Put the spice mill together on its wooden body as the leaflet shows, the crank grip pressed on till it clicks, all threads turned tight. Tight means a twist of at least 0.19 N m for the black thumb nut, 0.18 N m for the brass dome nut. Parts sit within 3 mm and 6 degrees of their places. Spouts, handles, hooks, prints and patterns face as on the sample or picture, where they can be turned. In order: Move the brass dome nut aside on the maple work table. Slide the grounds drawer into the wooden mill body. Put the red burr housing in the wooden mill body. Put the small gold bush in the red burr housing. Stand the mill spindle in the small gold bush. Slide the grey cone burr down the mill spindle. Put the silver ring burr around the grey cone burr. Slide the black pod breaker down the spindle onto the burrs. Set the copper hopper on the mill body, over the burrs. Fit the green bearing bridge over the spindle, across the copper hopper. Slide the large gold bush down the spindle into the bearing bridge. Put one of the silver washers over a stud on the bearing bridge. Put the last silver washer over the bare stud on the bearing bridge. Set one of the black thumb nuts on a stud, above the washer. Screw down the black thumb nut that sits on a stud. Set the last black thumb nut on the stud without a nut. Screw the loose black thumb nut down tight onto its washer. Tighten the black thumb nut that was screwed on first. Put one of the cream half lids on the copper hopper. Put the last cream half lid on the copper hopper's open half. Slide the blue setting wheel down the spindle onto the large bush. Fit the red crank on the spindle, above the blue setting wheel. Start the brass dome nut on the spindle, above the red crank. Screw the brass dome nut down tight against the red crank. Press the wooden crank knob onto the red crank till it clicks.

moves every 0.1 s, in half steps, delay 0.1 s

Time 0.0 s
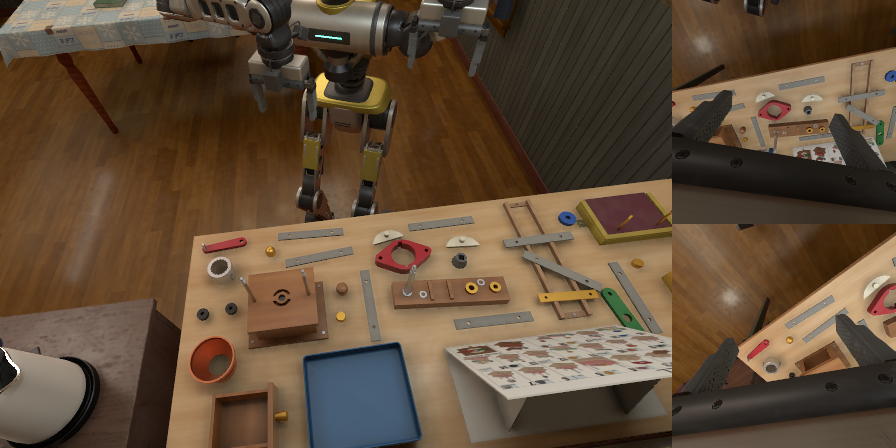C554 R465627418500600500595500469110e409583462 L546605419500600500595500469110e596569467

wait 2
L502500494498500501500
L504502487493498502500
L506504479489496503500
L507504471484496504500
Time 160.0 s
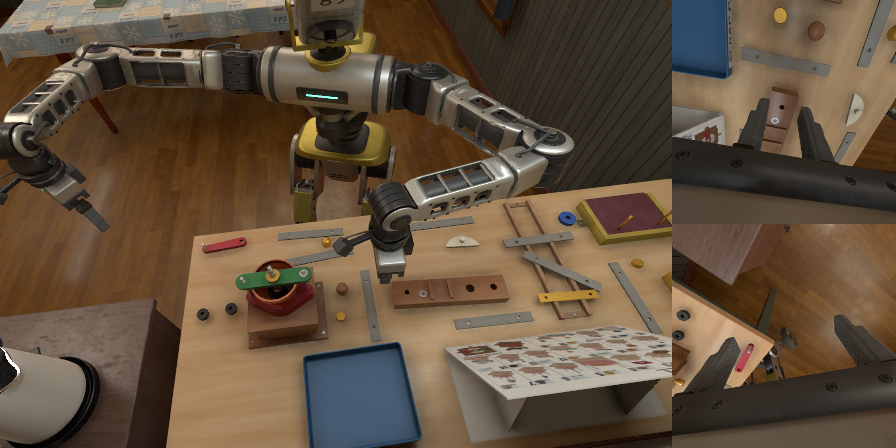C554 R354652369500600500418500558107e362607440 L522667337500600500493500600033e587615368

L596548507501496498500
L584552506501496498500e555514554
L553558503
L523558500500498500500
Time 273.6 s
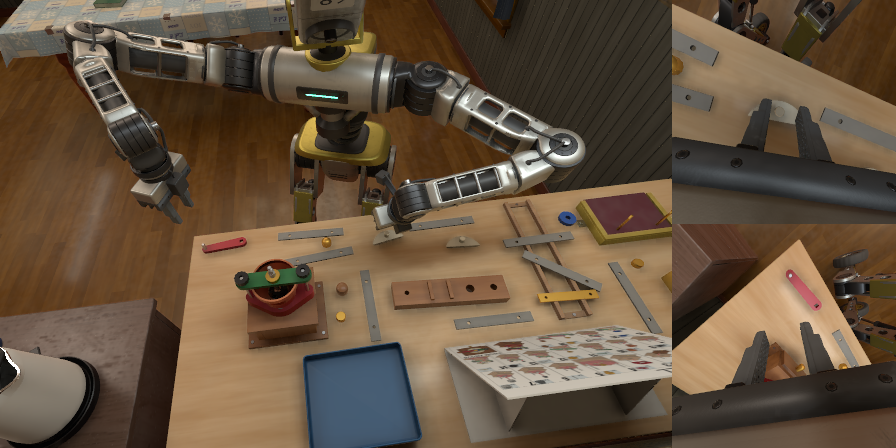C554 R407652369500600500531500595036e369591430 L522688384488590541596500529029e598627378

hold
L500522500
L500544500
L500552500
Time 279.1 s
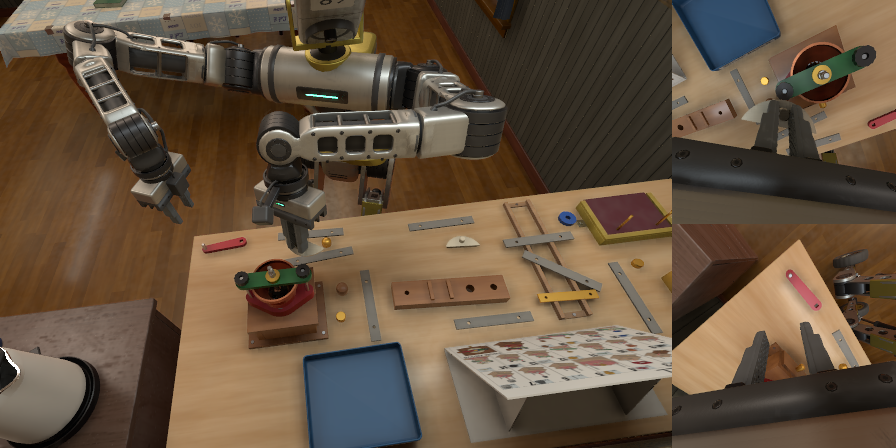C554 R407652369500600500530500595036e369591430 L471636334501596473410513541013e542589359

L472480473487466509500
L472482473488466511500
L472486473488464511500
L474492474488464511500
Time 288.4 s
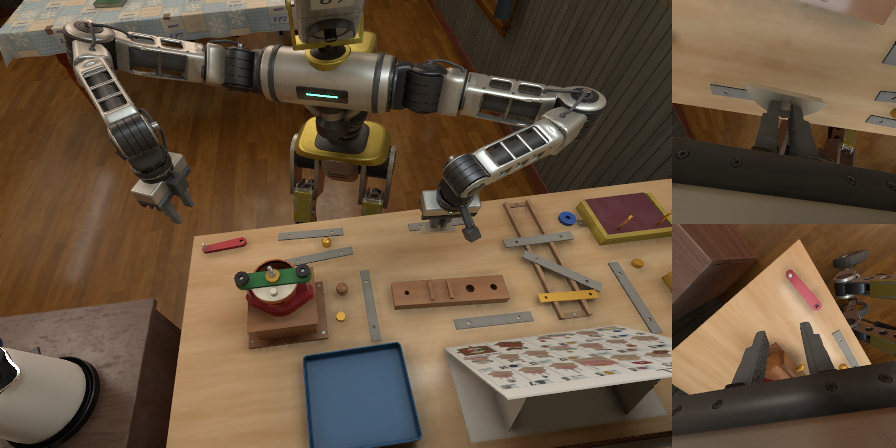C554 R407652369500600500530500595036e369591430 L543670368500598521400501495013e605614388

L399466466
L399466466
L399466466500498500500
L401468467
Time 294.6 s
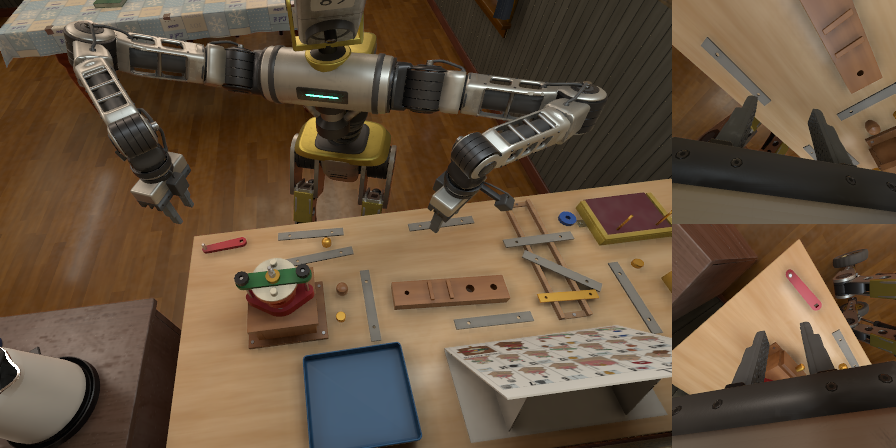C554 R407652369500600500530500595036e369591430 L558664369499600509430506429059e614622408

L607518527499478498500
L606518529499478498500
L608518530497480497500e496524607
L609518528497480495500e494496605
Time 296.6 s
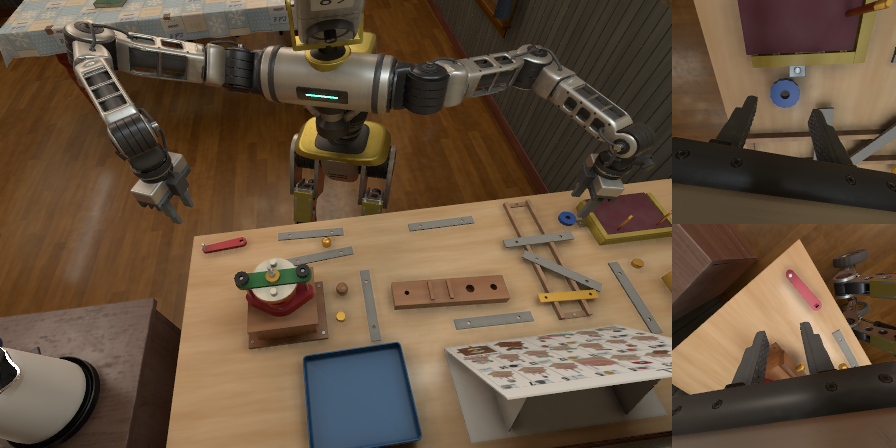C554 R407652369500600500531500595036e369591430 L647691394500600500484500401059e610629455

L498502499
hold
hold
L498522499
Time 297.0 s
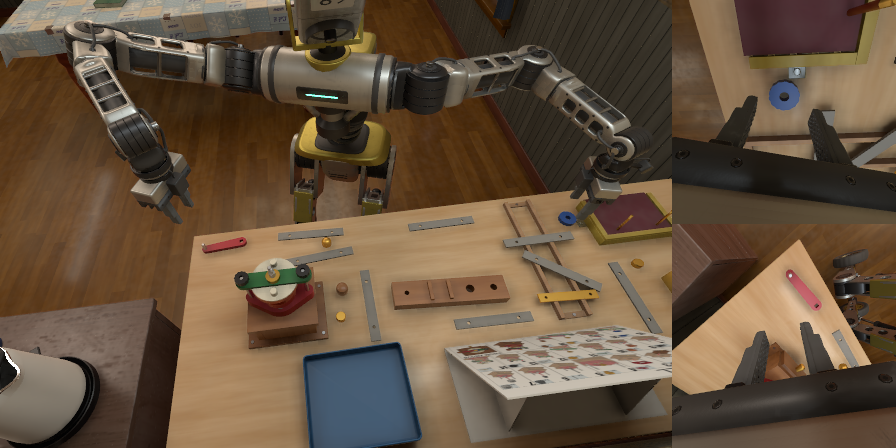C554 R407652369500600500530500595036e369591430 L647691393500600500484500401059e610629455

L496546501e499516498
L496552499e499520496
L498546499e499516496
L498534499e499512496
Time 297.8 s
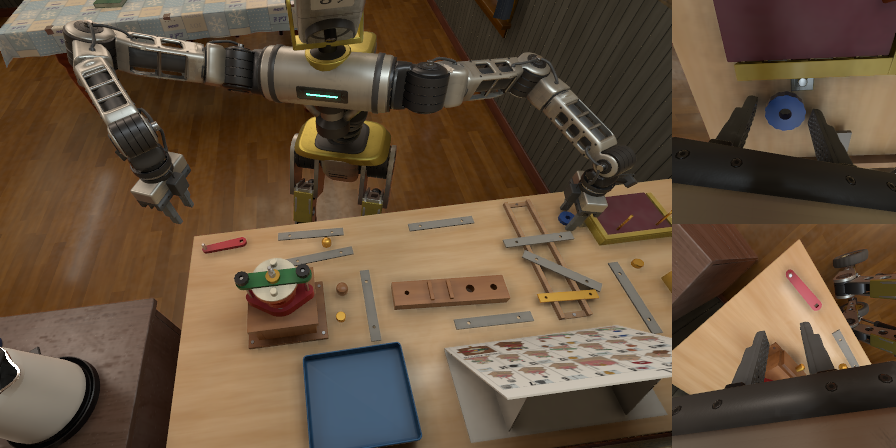C554 R407652369500600500530500595036e369591430 L646704393500600500484500401059e610633454

L500498500500500500460
L500500500500500500460
L500500500500500500460
L500500500500500500490
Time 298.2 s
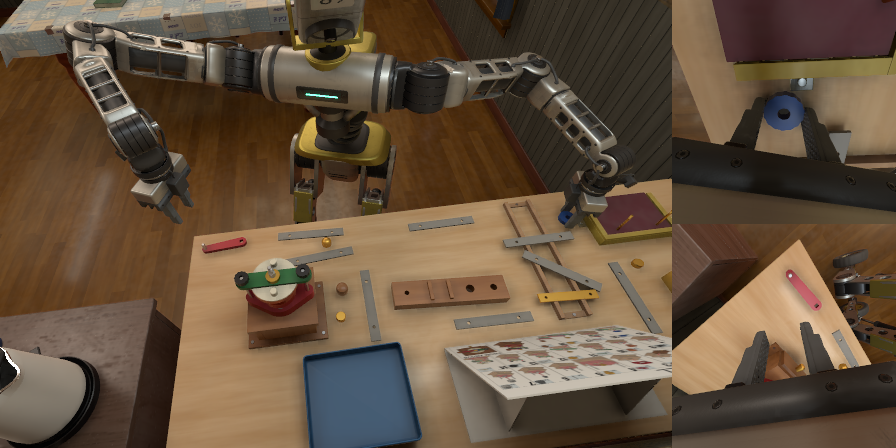C554 R407652369500600500531500595036e369591430 L646704393500600500484500401042e610633454

L500500500500500500490
L500500500500500500490
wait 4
L500472500
L498440499
L487412496e499478512
L472402490e499478510
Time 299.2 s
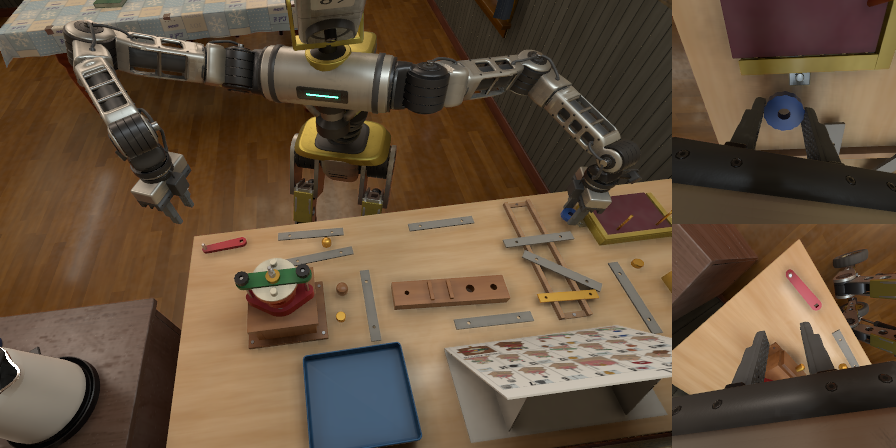C554 R407652369500600500531500595036e369591430 L645693393500600499484500401042e610630456

L449408483e500480508
Re501496502 L426424476502502501500e499486504
L408444471e500494500
L399458466e504492495
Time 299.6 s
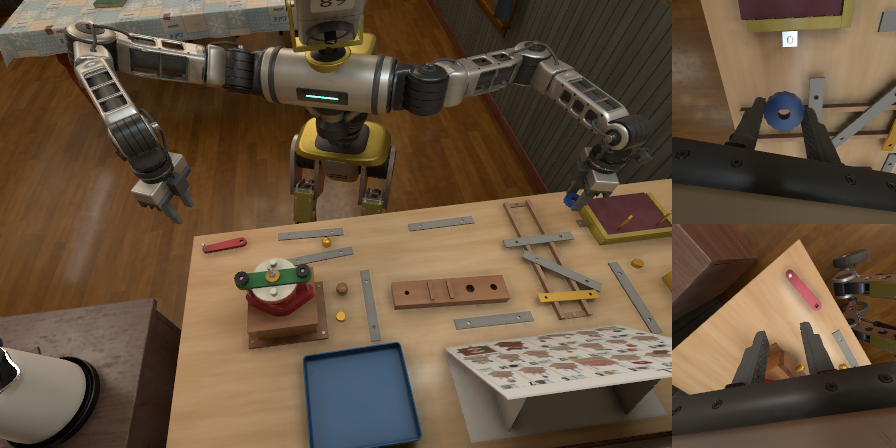C554 R407652369500600500531500595036e369590430 L631676388501600500483500401042e610627457

L396470465499502502500e508496481
L394474464e511498476
L394474463499502502500e514500467
L394474464e517486455
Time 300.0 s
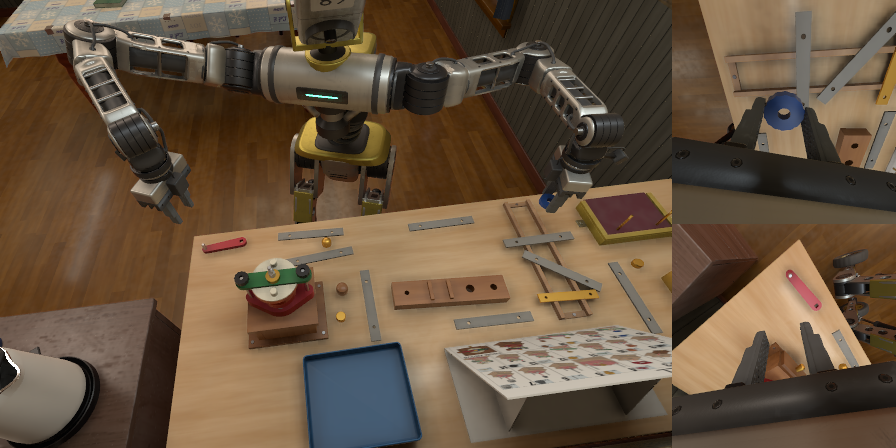C554 R407652369500600500530500595036e369591430 L609670381501600500482500402042e612626452

L394474464500502500500e519472443
L391476466
L392474464499502502500
L394476464
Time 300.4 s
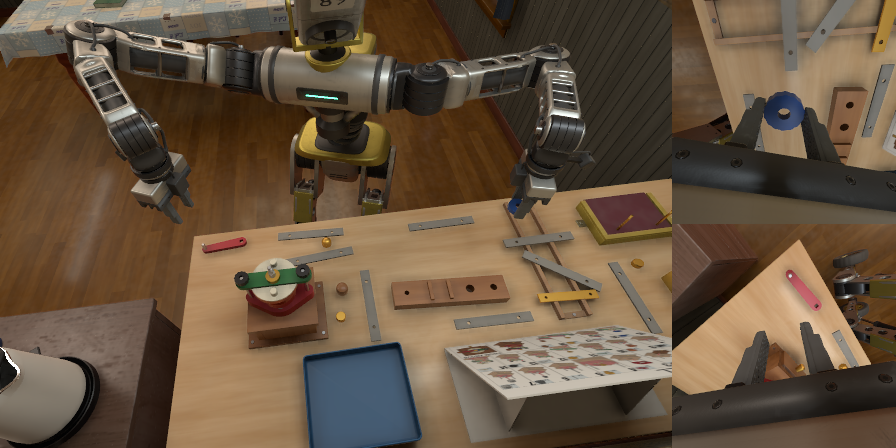C554 R407652369500600500530500595036e369591430 L589665374501600500481500402042e616622438

L396476465499502502500
L394474464
L394474464500502500500
L396474465
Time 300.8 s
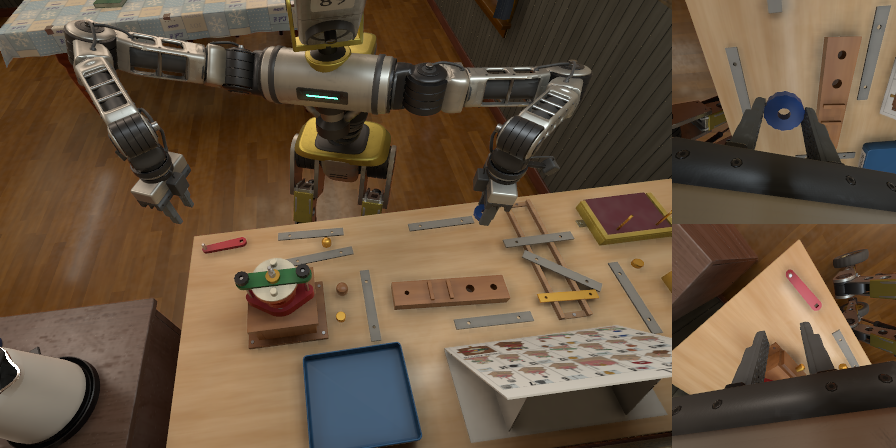C554 R407652369500600500530500595036e369591430 L566660367501600500480500402042e615620413

L396474465501502502500e462486374
L394474464499502502500e448478378
L394476464e435474383
L394476464500502500500e428478391
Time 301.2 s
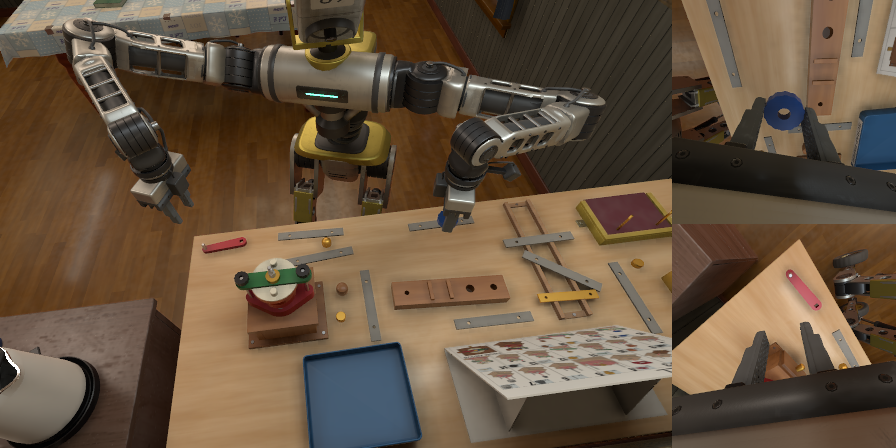C554 R407652369500600500531500595036e369590430 L541654359501600500478500402042e605616387

L394474464e419476401
L393474466
L393474466499502502500e408470425
L393474466e407454441
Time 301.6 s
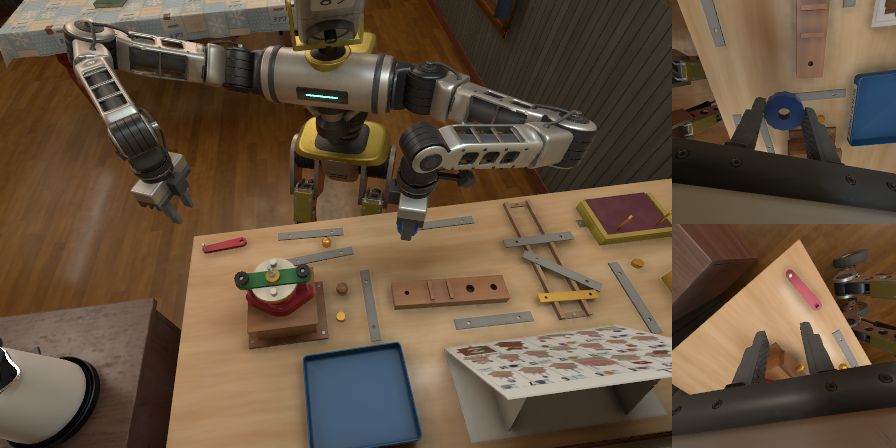C554 R407652369500600500530500595036e369590430 L521649352501600501477501403042e586610367

L394474464498502501500e405448453
L396474465498502499500e402462459
L396474465500504500500e399460468
L394476464e397458480
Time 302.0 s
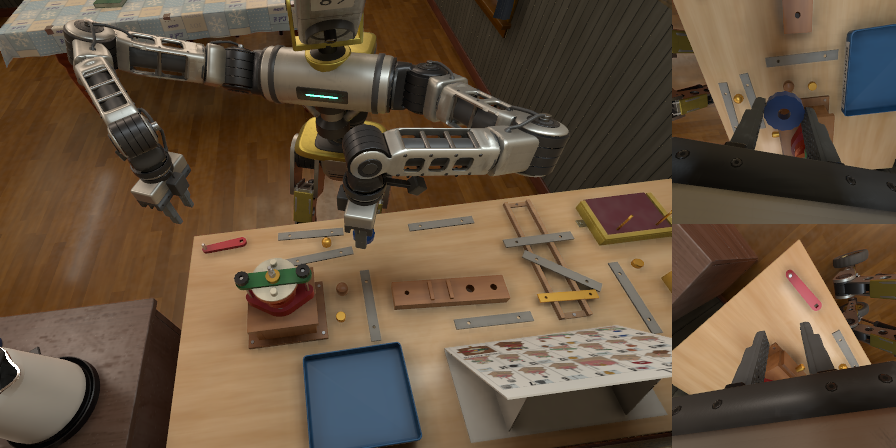C554 R407652369500600500530500595036e369590430 L498643345501600500476501403042e565601358

L394474464498502501500e393464487
L394474464
L396474463499502502500
L398480464499502502500
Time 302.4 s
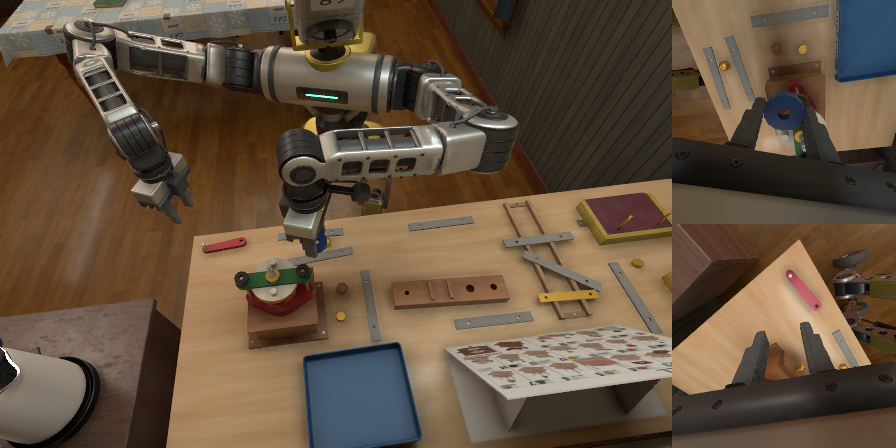C554 R407652369500600500530500595036e369590430 L473637337501600500474501403042e541595356

L413500470
L433524478
L467538486
L490538493
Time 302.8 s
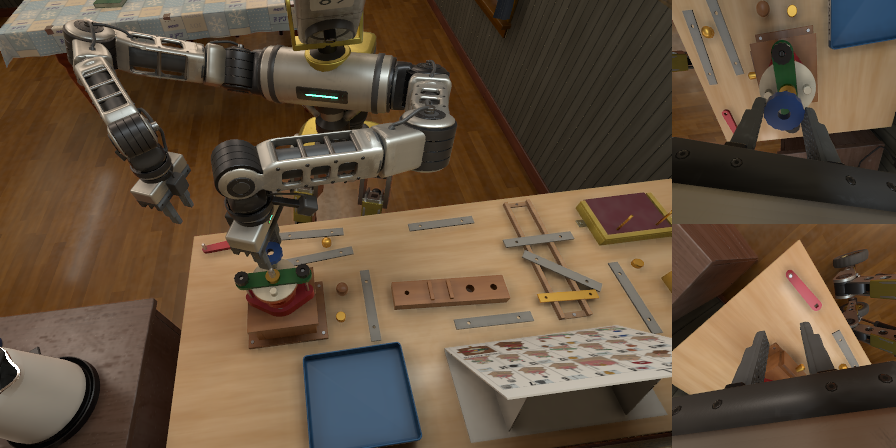C554 R407652369500600500530500595036e369590430 L459639332500600500474500403042e525597358

L501530498500502500500
L502520501
hold
hold
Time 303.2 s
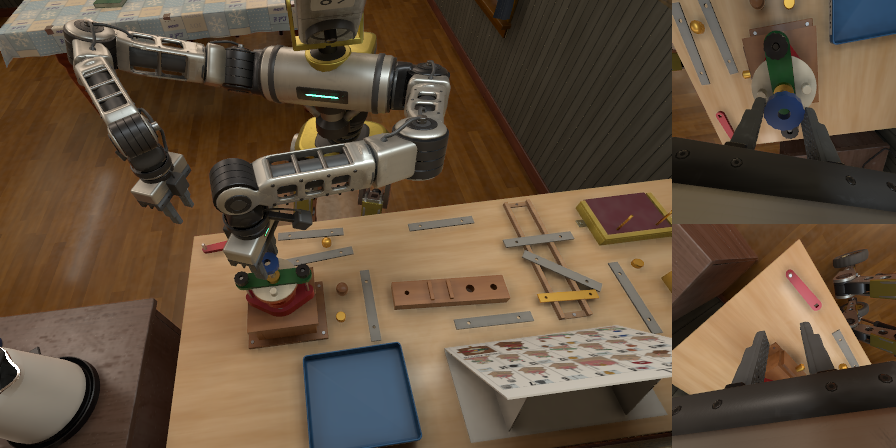C554 R407652369500600500530500595036e369590430 L459645332501600500473500404042e525599357

L500500500
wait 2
L500504500
L502508501500498500500
L502514501
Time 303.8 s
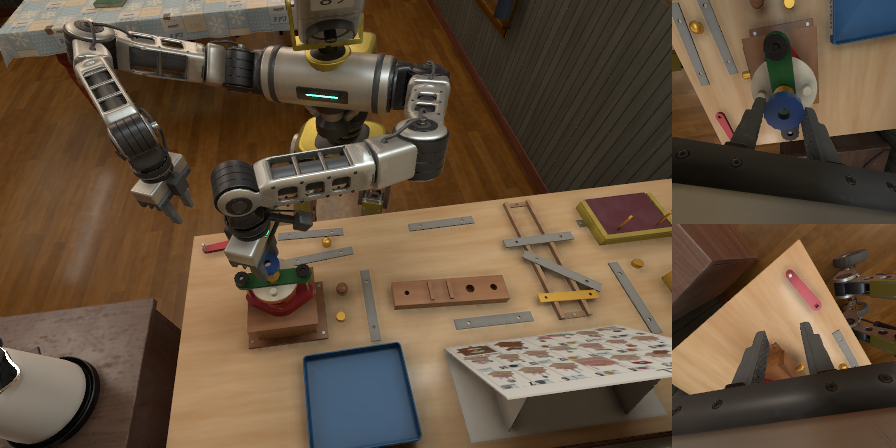C554 R407652369500600500531500595036e369590430 L459646332501600500474500403042e526600357

L500516500
L500522500
L500528500
L500530500
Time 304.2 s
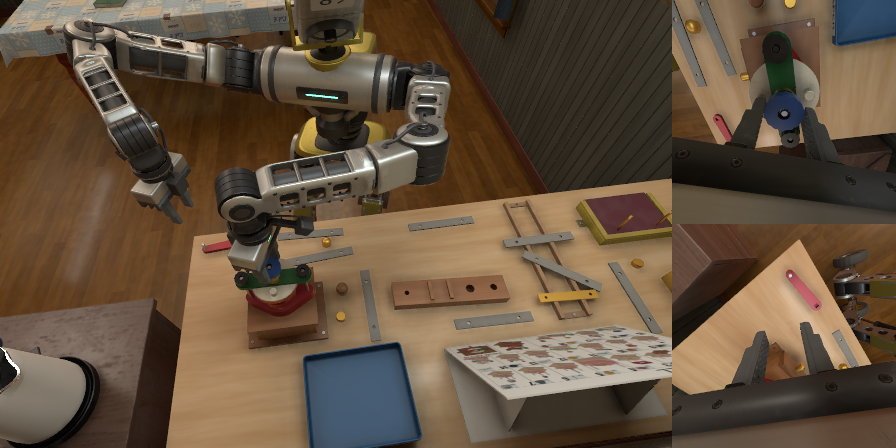C554 R407652369500600500530500595036e369590430 L459651332500600500474500403042e526602356

L500526500
L502520499
L501514498
L500508500
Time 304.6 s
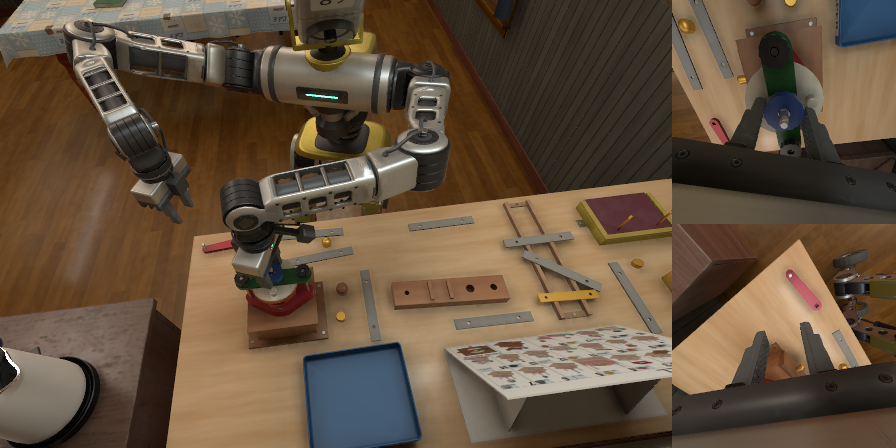C554 R407652369500600500530500595036e369590430 L459655332500600500474500403042e527604355

hold
hold
L500504500500500500512
hold
hold
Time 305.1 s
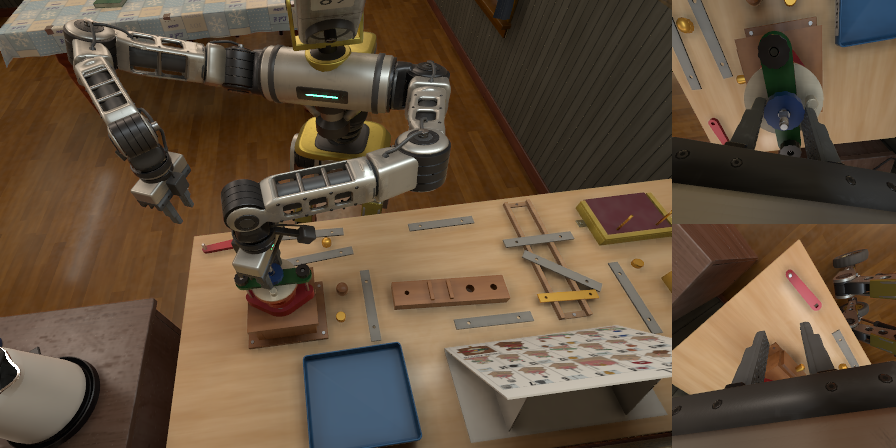C554 R407652369500600500530500595036e369590430 L459656332500600500474500403054e527604355

hold
R503510503500496500503 L501486502
R505530510500488500500 L501462502
R509552517500476500500 L519448508
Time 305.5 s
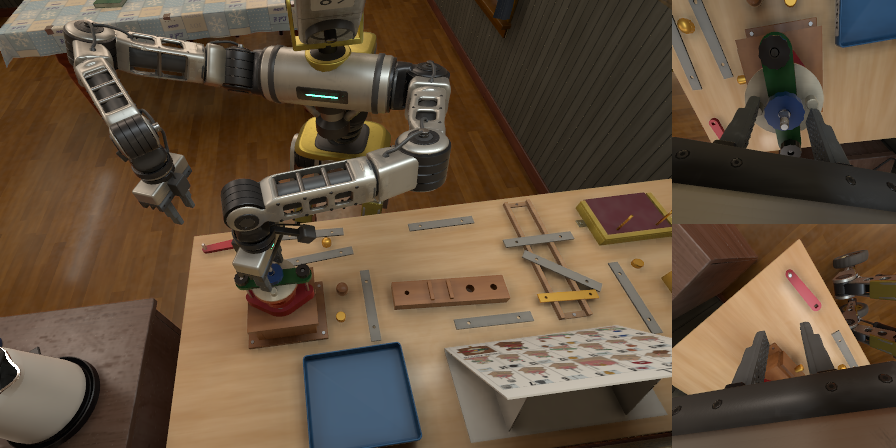C554 R408655370500600500527500596039e369591430 L459652332500600500474500403054e527603356

R514568523500468500500e486536498 L551452519
R520578525500464500500e485544495 L579472530
R520582525500464500500e488542492 L594494534
R517580526500464500500e490538493 L597510537
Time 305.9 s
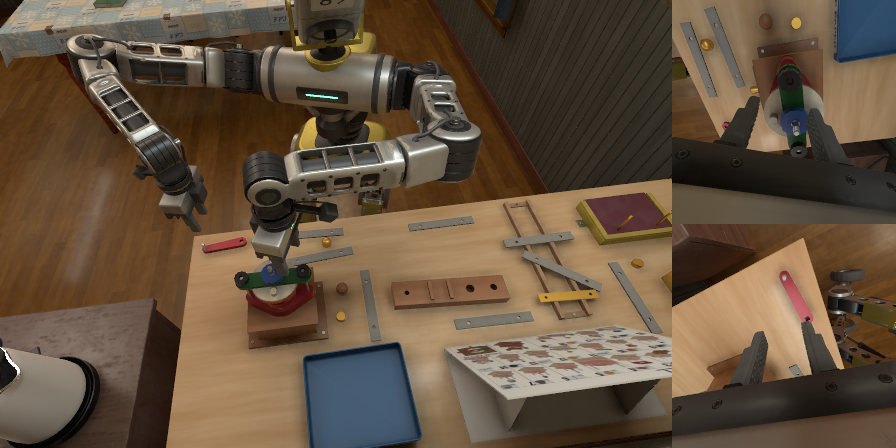C554 R411673376500600500499500600039e366600429 L476646338500600499474499403054e543599355

R517578526501464498500e492542491 L599514538
R516572523501470498500 L599514538
R510562515500480500500 L599514538
R506548508500488500500 L597514539
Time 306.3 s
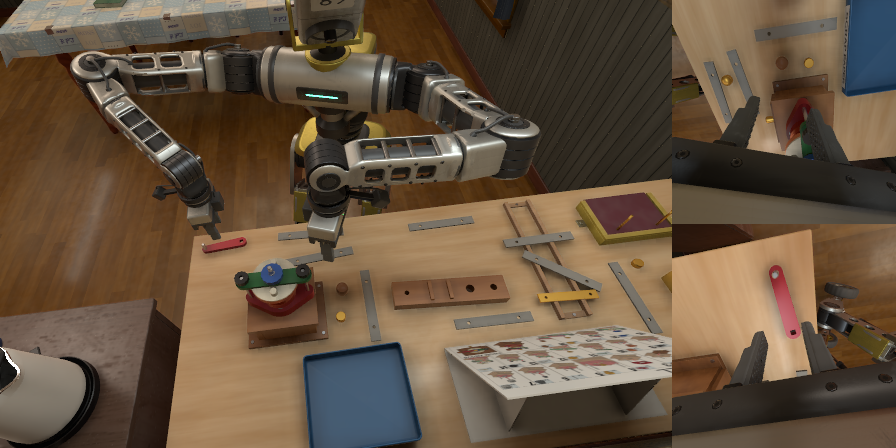C554 R414686380500600500480500598039e365607427 L494649345500600499474499403054e565601358

R503534503 L597514539502500499500
R500520500e499516496 L592512535
R500508500 L581512530
L562510524
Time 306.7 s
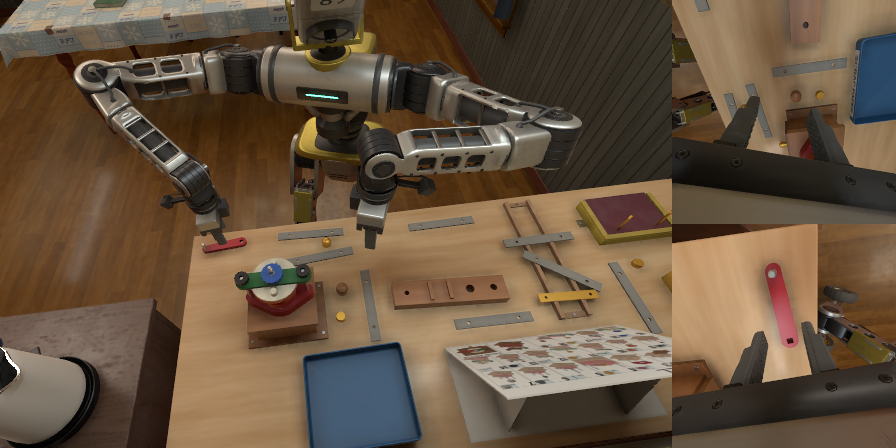C554 R414691380500600501478500598039e365610425 L515651353500600500474500403054e584604367

L543506517
L524504509
hold
L502500501
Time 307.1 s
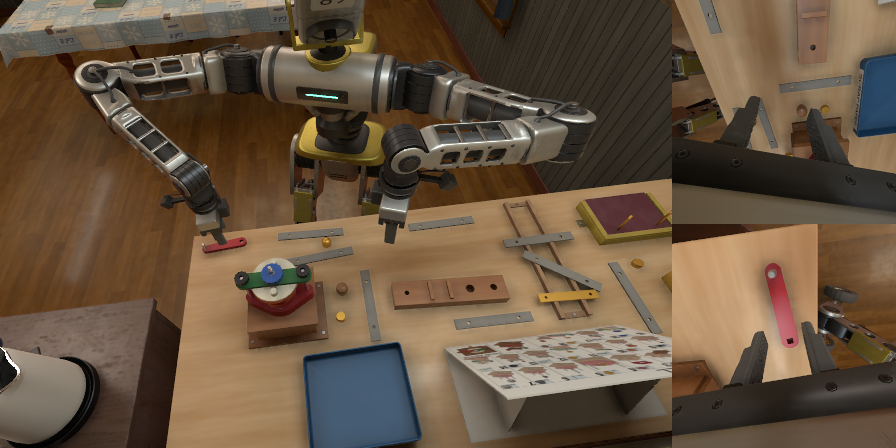C554 R414691380500600500478500598039e365610425 L519652355500600500474500403054e589606371

hold
hold
R500524500
R499546502e501526490
R499554502e498538493
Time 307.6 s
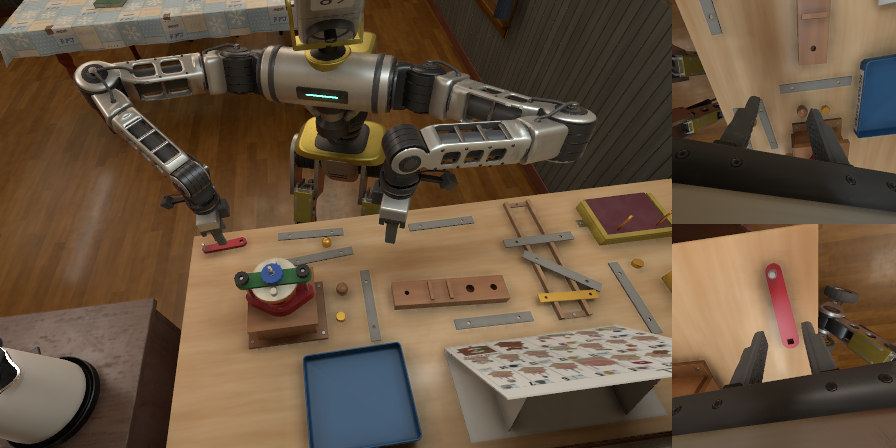C554 R414694380500600501478500598039e365612424 L520652355500600500474500403054e589606371

R500548500498500499500
R500536500
R500522500
R500512500
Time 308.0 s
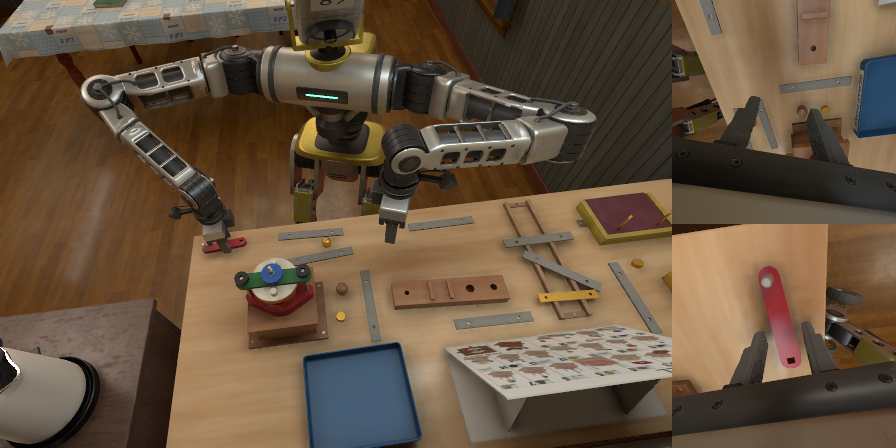C554 R414703380500600500478500598039e365617423 L519652355500600500474500403054e589606371

hold
hold
R500498500499500502476
hold
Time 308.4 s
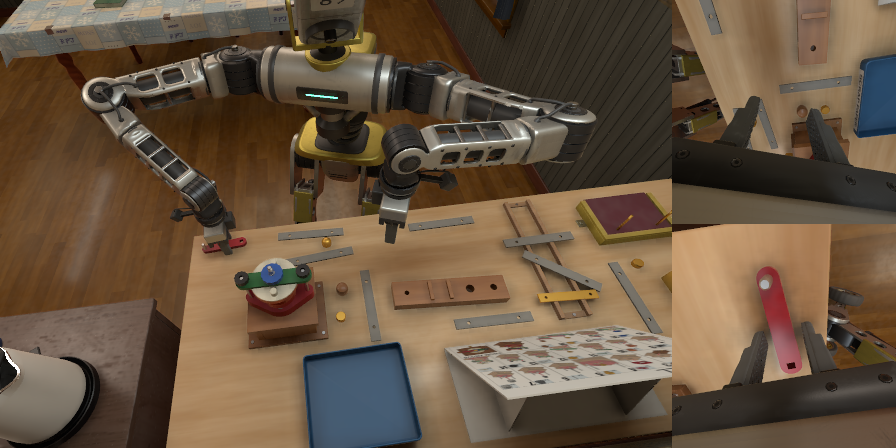C554 R414704380500600500478500598039e365618423 L519652355500600500474500403054e589606371

R500500500500500500500
hold
R500500500
R500500500500500500492
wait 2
R500472500
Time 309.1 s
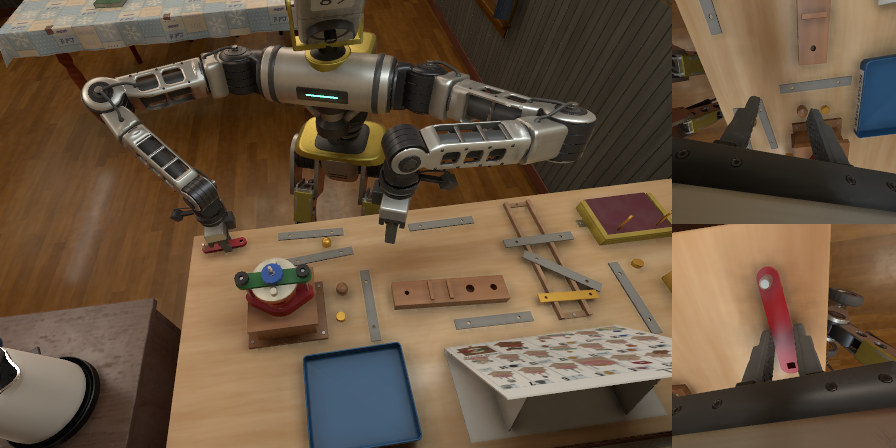C554 R414704380500600500478500598022e365618423 L519652355500600500474500403054e589606371

R501442498
R506414493
R510400486e502458507
R521396473502502501500e513452485
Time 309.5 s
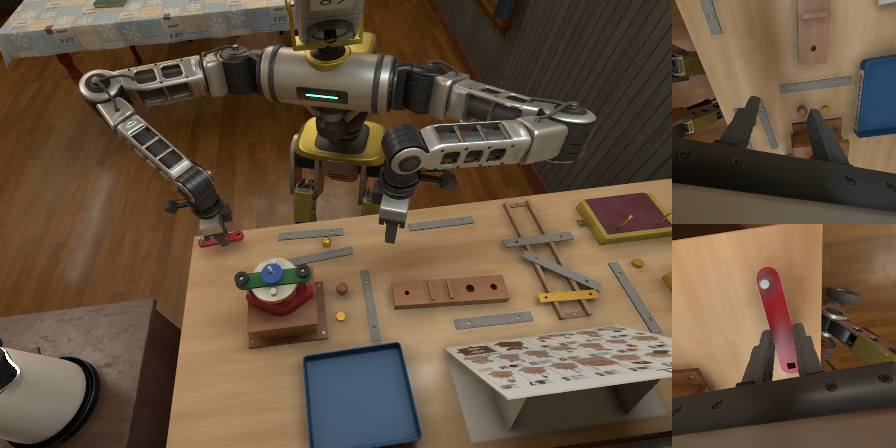C554 R415688379500600499478501598022e365611426 L519652355500600500474500403054e589606371

R529402458502504501500e522454467
R539412445500504500500e531456453
R546420436500504500500e539458445
R549426431500504500500e547460439
